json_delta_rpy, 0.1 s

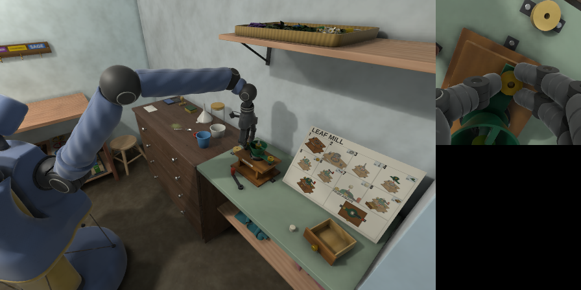R 369 -1005 127, 9 -3 -100, 94 -34 9, 12, tips 0 -18 175, 15 15 177, -15 17 177. Base. Camera -509 -1015 699, 82 14 -56, 16 -99 -2

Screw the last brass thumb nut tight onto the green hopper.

{"arm": {"position": {"x": 0.4, "y": 0.3, "z": -0.1}, "rotation": {"roll": 0.1, "pitch": -0.2, "yaw": -6.0}, "grip": 0.00, "thumb": {"thumb_x": 0.0, "thumb_y": 1.0, "thumb_z": -1.0}, "middle": {"middle_x": 0.0, "middle_y": -2.1, "middle_z": -1.1}}}
